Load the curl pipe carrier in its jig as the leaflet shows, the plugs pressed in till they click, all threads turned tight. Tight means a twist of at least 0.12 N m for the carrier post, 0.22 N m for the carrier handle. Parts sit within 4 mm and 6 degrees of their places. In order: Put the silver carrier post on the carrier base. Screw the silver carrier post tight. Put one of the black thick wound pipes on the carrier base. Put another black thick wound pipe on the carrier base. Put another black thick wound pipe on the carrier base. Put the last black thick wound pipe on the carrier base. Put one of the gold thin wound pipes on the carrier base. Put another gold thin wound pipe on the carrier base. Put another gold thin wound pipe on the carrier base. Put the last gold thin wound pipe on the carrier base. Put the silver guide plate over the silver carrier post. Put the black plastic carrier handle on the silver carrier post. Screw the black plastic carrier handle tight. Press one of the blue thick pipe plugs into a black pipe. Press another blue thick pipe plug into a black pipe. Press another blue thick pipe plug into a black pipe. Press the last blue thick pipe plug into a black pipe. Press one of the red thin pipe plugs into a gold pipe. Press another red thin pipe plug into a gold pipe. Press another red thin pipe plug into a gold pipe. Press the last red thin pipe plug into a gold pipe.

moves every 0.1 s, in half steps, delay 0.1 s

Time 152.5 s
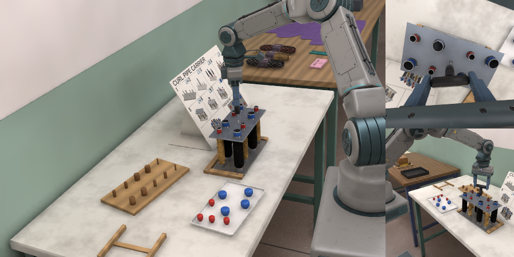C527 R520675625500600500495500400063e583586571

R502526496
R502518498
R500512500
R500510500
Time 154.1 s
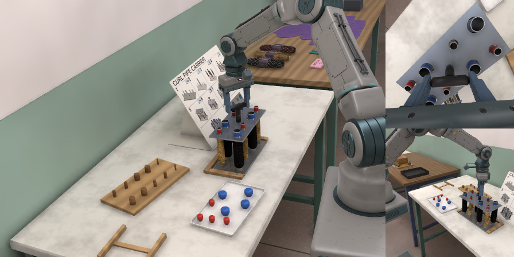C527 R520682625500600500404500473063e573583566

R498504500500604500500
R498504500500604500500
R498504498500602500500
R498504498500602500500
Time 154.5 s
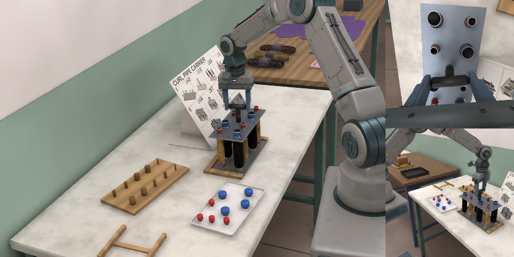C527 R520682625500600500408500538063e569582564

R498504498500604500500e477498487
R498504498500604500500
R498504498500604500500
R498504498500596500500
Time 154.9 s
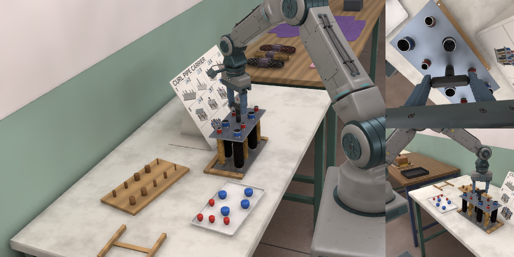C527 R520682625500600500468500595063e562581560

R498504498500562500500
hold
hold
hold
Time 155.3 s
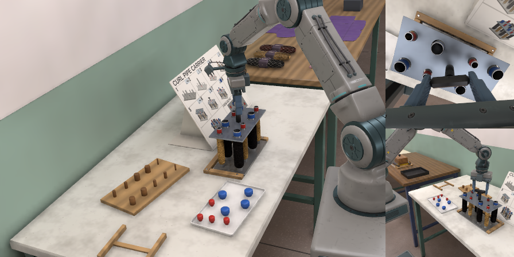C527 R521682625501600500495500600063e560581559

R500500500
hold
hold
hold
R498500500500500500512
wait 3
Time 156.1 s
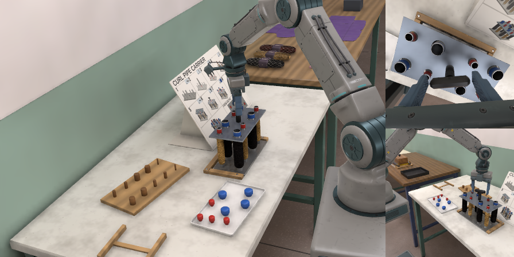C527 R520682625501600500495500600075e560581559

R500500500500482500500
R500502498500436500500
R500504498500398500500
R502502500500382500500
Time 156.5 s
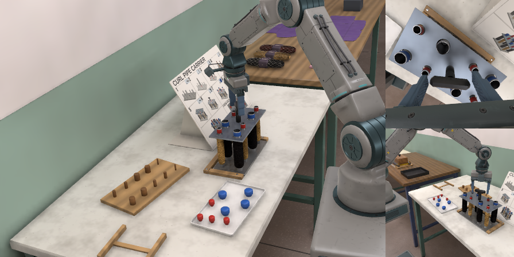C527 R520682625500600500454500589075e562581560

R500500500500380500500e536506522
R500500500500380500500
R502500500500380500500
R500500500500380500500
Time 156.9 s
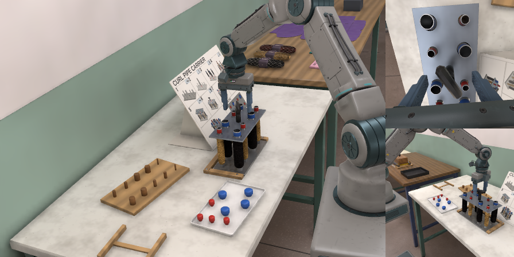C527 R520683625500600500405500531075e568582563

R500500500500380500500
R500500502500380500500e534516522
R500500500500380500500
R500500500500380500500
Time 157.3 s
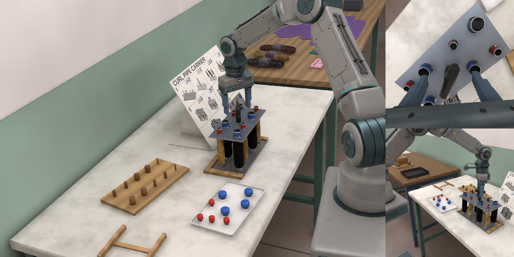C527 R520683625500600500417500445075e574584567

R500500500500378500500e532518522
R500500500500378498500
R502500500500398500500
R500500500500444500500
